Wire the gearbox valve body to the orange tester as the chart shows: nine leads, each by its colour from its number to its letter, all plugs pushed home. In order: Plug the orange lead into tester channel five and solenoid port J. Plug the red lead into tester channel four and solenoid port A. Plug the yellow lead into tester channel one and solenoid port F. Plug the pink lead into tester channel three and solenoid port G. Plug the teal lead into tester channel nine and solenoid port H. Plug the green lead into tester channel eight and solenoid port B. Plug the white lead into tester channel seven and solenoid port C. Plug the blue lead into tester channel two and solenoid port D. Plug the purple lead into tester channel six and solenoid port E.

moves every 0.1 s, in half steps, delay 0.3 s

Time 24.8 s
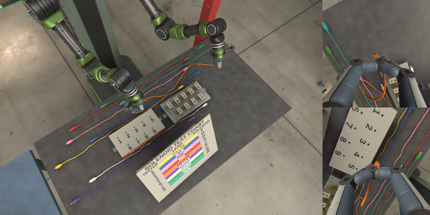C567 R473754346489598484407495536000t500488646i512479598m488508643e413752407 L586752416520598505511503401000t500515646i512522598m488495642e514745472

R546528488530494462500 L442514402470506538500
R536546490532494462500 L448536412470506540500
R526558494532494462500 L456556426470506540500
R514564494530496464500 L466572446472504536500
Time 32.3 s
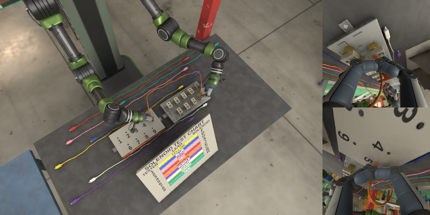C567 R489775344544585529412534533000t500479646i512479598m488511642e401755403 L566772380465590473512476404000t500519646i512522598m488482647e516739466

Rt500506501
Rm500497502
Rm500496502
hold
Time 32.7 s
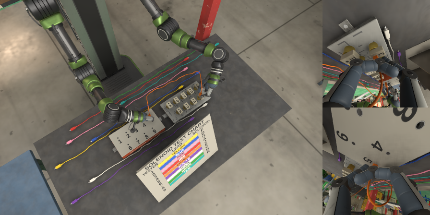C567 R489775344544585529412534533005t500477645i512479598m488520645e401755403 L566772380465590473512476404000t500519646i512522598m488482647e516739466

hold
Rm500502501
Rt500502500m500505500
Rt500502499m500508499
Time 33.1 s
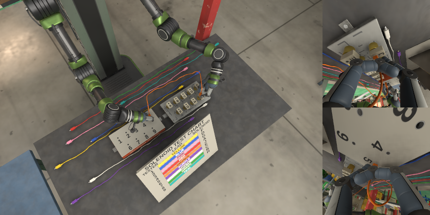C567 R489775344544585529412534533000t500480646i512479598m488515647e401755403 L566772380465590473512476404000t500519646i512522598m488482647e516739466

R498496500498500502500t500502499m500507499 L502492502500500498500
R498488496498502502500m500507498 L506484502500500496500
R494468488494504506500t500501499m500506499 L514462506504498492500
R488442480488506512500m500501500 L522436510508498486500
R474418478480508520500t500499500m500497501 L522412520512496476500
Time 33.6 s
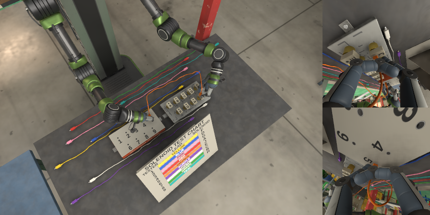C567 R489775344543585529412533533001t500481645i512479598m488519646e401755403 L567772380465590473512476404000t500519646i512522598m488482647e516738466

R456400482474510526500t500499501m500495502 L512398528518496468500
R438400490470510532500m500496501 L494402540522494464500
R420410498470510536500 L476418548526494462500
R406428504470510538500 L462438558526494460500
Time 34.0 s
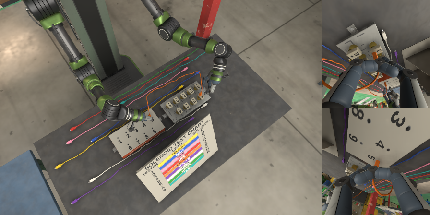C567 R487766341538590521411530534001t500482645i512479598m488521646e402754401 L570763382473594477511479403000t500519646i512522598m488482647e518737465

R394446508470510540500 L454458566528496460500
R384462508468508542500 L450470574528496460500
R378476506468508542500 L448480582530496462500
R374486504470508542500 L448490588530494462500
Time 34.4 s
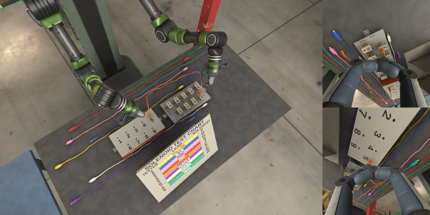C567 R474753340521598504408519535000t500481646i512479598m488518646e404752400 L568750390494599489511489401000t500519646i512522598m488482647e514739463

R372496502470508542500 L450500592530494462500
R370504502472508542500 L450510592530494462500
R370512502472510544500 L450518594530494462500
R370522502472510544500 L448528592530496462500
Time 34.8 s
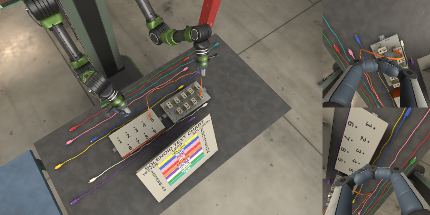C567 R455749340500599486407505537000t500481646i512479598m488518646e403755403 L561747403516599504513502401000t500519646i512522598m488482647e505747465

R370530502472510544500 L450538592530496462500
R372538500470508544500 L450546590530496462500
R374544500472508544500 L452552588530494464500
R376552500472508544500 L454560584530494464500
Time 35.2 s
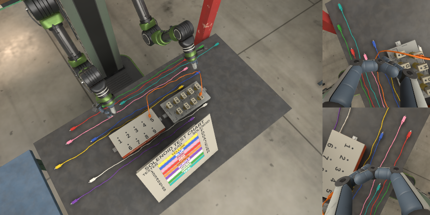C567 R434751340477593472410491543000t500481646i512479598m488518646e398760409 L553750418535591519517514402000t500519646i512522598m488482647e494756470

R382560500472508544500 L458568580530496464500
R390572502472508544500 L460576574530496462500
R400584502472508544500 L464584566532498462500
R412592504474506544500 L470588556530498464500
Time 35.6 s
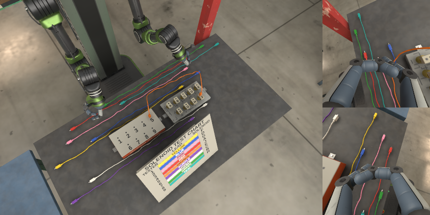C567 R414757339455580460416478549000t500481646i512479598m488518646e389766421 L546758431552579534524525406000t500519646i512522598m488482647e479765482

R430596504476504540500 L476588544528500466500
R450586504480502534500 L482578530522500472500
R468568502486500524500 L488562520516500478500
R482544502490500516500 L494540510510500486500
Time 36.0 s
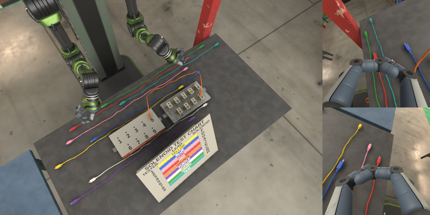C567 R398770339437561452425467557000t500481646i512479598m488518646e378771436 L541771442565560547531535412000t500519646i512522598m488482647e466771498

R490524502
L498508504
hold
hold
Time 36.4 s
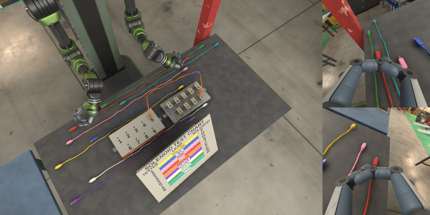C567 R393780339429548448430462560000t500481646i512479598m488518646e371772445 L540780445571548552536539415000t500519646i512522598m488482647e462772507

hold
hold
hold
L500500500
R502498502 L502500500
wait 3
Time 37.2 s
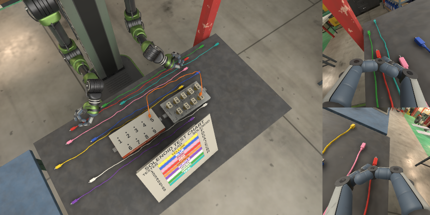C567 R392781339429547448430461561000t500481646i512479598m488518646e371772446 L539781445571547552536539415000t500519646i512522598m488482647e461772508

hold
R494504498 L504502504
R488508494 L510508508498500502500
R478516486500502500500 L518516514496500504500
R470522482 L526522518494500506500
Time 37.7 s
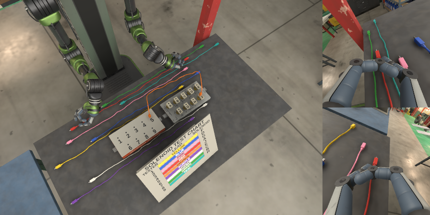C567 R393781339429547448430461561000t500481646i512479598m488518646e371772446 L540781445571547552536539415000t500519646i512522598m488482647e461772507

R464526478 L532526520494500506500
R464528476500502500500 L534526522494500506500
R468520480 L528522518
R476512484 L520516514496500504500
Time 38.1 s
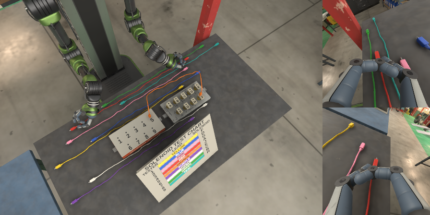C567 R389784336428547448431461561000t500481646i512479598m488518646e371772446 L543784447570549551535538415000t500519646i512522598m488482647e461772508

L512510508
hold
hold
R498500502 Lt500501500
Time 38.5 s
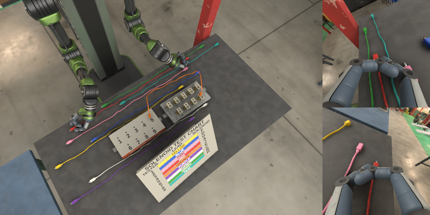C567 R385787333428547449432461562000t500481646i512479598m488518646e371772446 L547787449569552550534537414000t500519646i512522598m488482647e461772509

hold
Lt500502500
Lm500516494
Lt500501501
Lt500489500m500516493
Lt500484497m500515492
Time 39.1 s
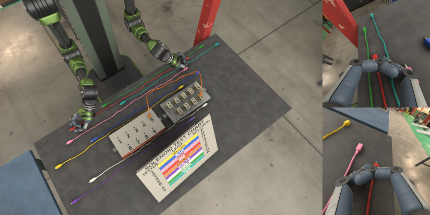C567 R384787333428547449431461562000t500481646i512479598m488518646e371772446 L548788449569553550534537414000t500518645i512522598m488482647e461772509

Lm500515492
Lt500488495
Lm500516491
hold
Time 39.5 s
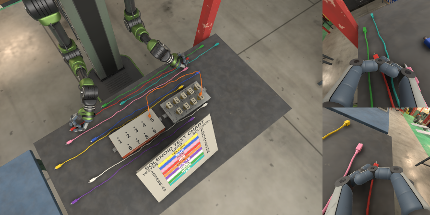C567 R384787333428547449431461562000t500481646i512479598m488518646e371772446 L548788449569553550534537414000t500515646i512522598m488494643e461772509

Lt500489496
hold
hold
R500500502
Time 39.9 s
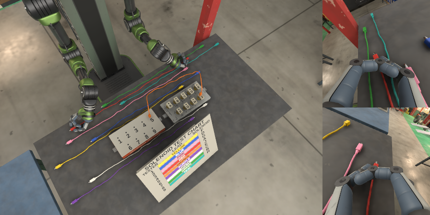C567 R384787333428547449431461562000t500481646i512479598m488518646e371772446 L548788450569553550534537414000t500514646i512522598m488494643e461772509

R500502502
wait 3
Rt500499500
Rm500491500
R500500500502500498500m500484494
Rt500508500m500484494
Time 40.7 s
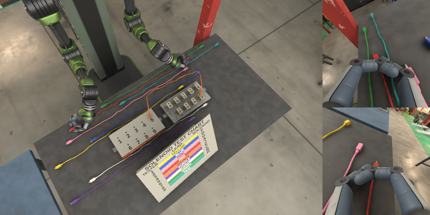C567 R384787333428547449431461562000t500481646i512479598m488518646e371772446 L548788450569553550534537414000t500514646i512522598m488494643e461772509

Rt500510500m500484493
R498500502500500500500m500485492
hold
hold
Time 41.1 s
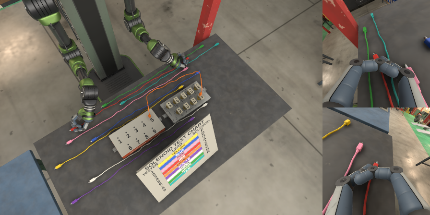C567 R384788333428548449431461561000t500484646i512479598m488506643e371772446 L548788450569553550534537414000t500514646i512522598m488494643e461772509

hold
Rt500508498m500486492
hold
hold
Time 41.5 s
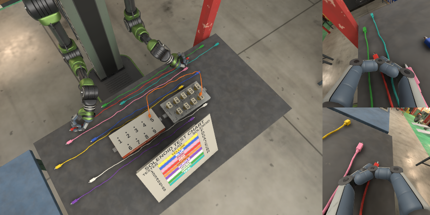C567 R384787333428547449431462561000t500484647i512479598m488505643e371772446 L548788450569553550534537414000t500514646i512522598m488494643e461772509

R502490502502500498500 L498490498498500502500
R508478502504500494500 L496476494496500506500
R522452500508500486500 L494452482490502514500
R538428500512498478500 L490428470484502520500
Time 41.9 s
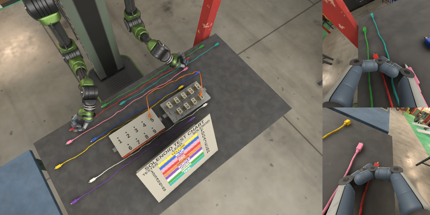C567 R384787333428547449431462561000t500484648i512479598m488506643e371772446 L548788450569553550534537414000t500514646i512522598m488494643e461772509

R558408502516496468500 L484408452478504528500
R576396502520496464500 L480398438474506532500
R590394504522494460500 L474394422472506536500
R600398504522494458500 L472398414470508538500
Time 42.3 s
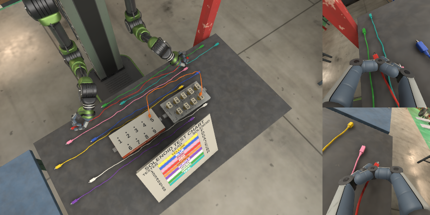C567 R388780333432555451428464559000t500484648i512479598m488505643e372772443 L547781446565561546531534411000t500514646i512522598m488494643e463772506

R608406504524492458500 L470404406470508538500
R612412504524492458500 L468408404472508538500
R616416504524492460500 L466414400472508538500
R620422504524492460500 L466418396472508538500
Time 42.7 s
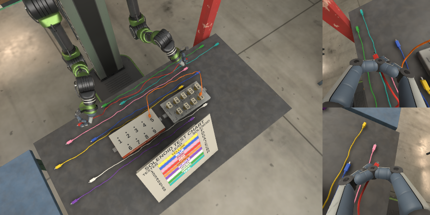C567 R403765333448573457419474553000t500484648i512479598m488505643e380770430 L543765434553578533522525406000t500514646i512522598m488494643e471769493

R622426504524492460500 L464424394472510538500
R624432504526492458500 L464428392472510538500
R626436506526490458500 L462434390472510540500
R628444506526490458500 L462440388470510540500
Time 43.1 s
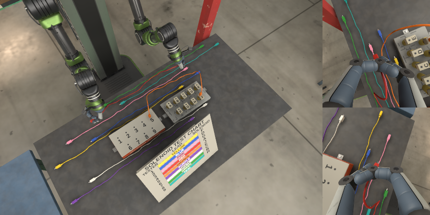C567 R422753334467588465413486547000t500484648i512479598m488505643e391764414 L537752417537591518514514402000t500514646i512522598m488494643e482763476

R628452506526490458500 L462450386470510542500
R630462504526490458500 L462460384470510542500
R628478504528492458500 L462478386472510542500
R624498504528492458500 L464498392472508542500
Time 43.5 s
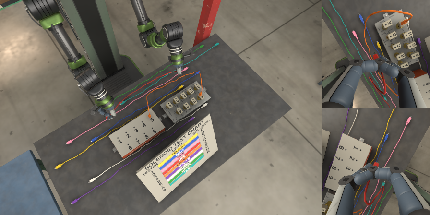C567 R443743335489597477409500541000t500484648i512479598m488505642e400756403 L531742399517598502506501400000t500514646i512522598m488494643e490754464

R612528504528492458500 L468528402472508542500
R598556504528492458500 L472556414472508542500
R576586502530492458500 L480586434472508542500
R556608500530492458500 L486608452472508542500
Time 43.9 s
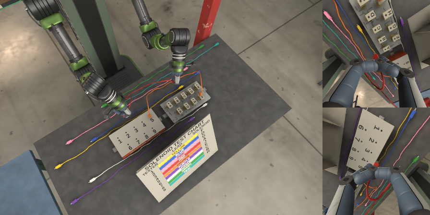C567 R464740336511599492409514538000t500484648i512479598m488505642e406749396 L525739380495599487502488401000t500514646i512522598m488494643e494747457

R532618500528494462500 L494616472474506540500
R516614500524496466500 L498612486478506534500
R504592500518500474500 L500590498482504526500
R498566500512500482500 L500564502488502518500
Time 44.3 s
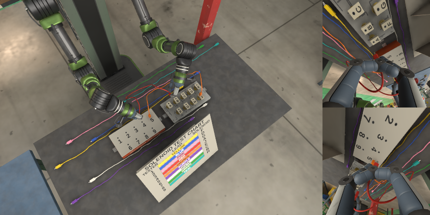C567 R477753336532594510411527537000t500484648i512479598m488505642e403751398 L521752369472592475502474403000t500514646i512522598m488494643e495749460

R498536502 L500536502
hold
hold
R498502500
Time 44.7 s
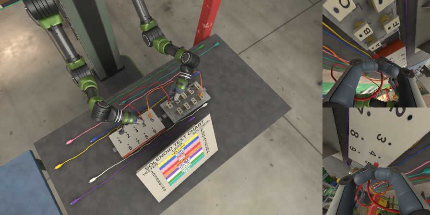C567 R478767336544587519415535539000t500484648i512479598m488505642e397756401 L521765367458585468504466406000t500514646i512522598m488494643e494753466

hold
hold
R498502504496500496500 L498502502504500502500
R496504506492500492500 L498504500508500504500
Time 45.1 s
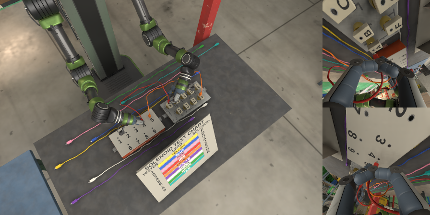C567 R478768336545587520415536539000t500484648i512479598m488505642e396756402 L521767367457584467504465406000t500514646i512522598m488494643e494754467

R496508506492500492500 L498508500
R496512504 L498510500
R498514502 L498514500
R500516502 L498516500
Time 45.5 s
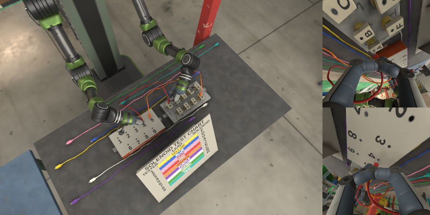C567 R478769337547586518416538538000t500484648i512479598m488505642e396757403 L521767367456584469505468406000t500514646i512522598m488494643e494754467

R500514502 L498516502
R500512502 L498514502
R500510502
hold
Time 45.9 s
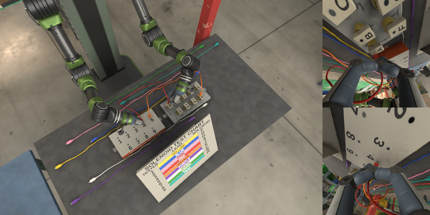C567 R478771337549586516417540538000t500484648i512479598m488505642e395759405 L521769367456584470505469405000t500514646i512522598m488494642e494753466

hold
hold
Lt500489497m500510496
Lt500481493m500515492
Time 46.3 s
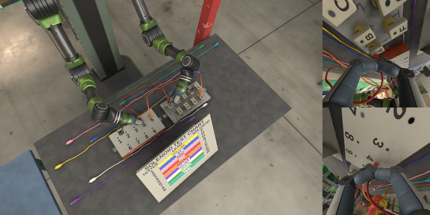C567 R478772337549586516417541538000t500483648i512479598m488504642e394759405 L521770367456584469505468405000t500514646i512522598m488494642e494753466

hold
Lt500482493m500516491
Lt500484494
Lm500518490
hold
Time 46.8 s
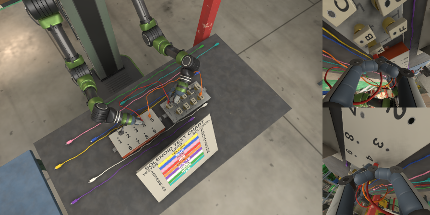C567 R478772337549586516417541538000t500483648i512479598m488504642e394759405 L521770367456584469505468405000t500513646i512522598m488493643e494753466

hold
hold
Rt500521491m500486492
Rt500522490
Rm500485491
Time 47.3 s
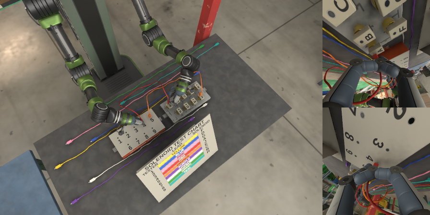C567 R478772337549586516417541538000t500483648i512479598m488504642e394759405 L521770367456584469505468405000t500512646i512522598m488492643e494753466

Rt500518492m500482490
hold
hold
hold
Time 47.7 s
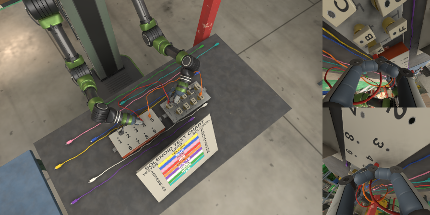C567 R478772337549586516417541538000t500487646i512479598m488507642e394759405 L521770367456584469505468405000t500512646i512522598m488492643e494753466

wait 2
R504510502494500506500 L498512502500500502500
R506514502490500512500 L500518500500500504500
R508518502 L500522500
R506522502 L500526500500500504500
R504524500
R502520502 L498518500
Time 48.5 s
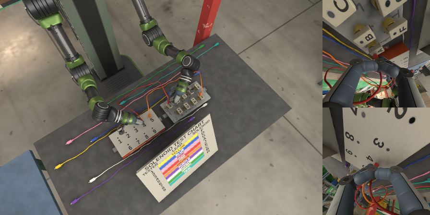C567 R478772337547587514415539536000t500487646i512479598m488507642e395759405 L521770367455584469506468406000t500512646i512522598m488492643e494753466

R502512502 L496514500
R502508502 L498510500
hold
hold
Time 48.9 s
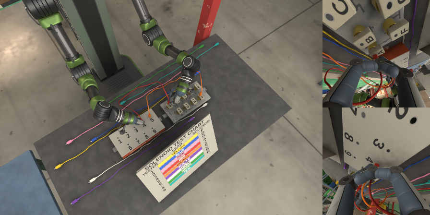C567 R479773337545588513415538536000t500487646i512479598m488507642e395758405 L521771367454583468506467406000t500512646i512522598m488492642e495753467

Lt500501499m500498500
Lt500510499m500492500
Lt500508497m500493499
Lt500508497m500493498
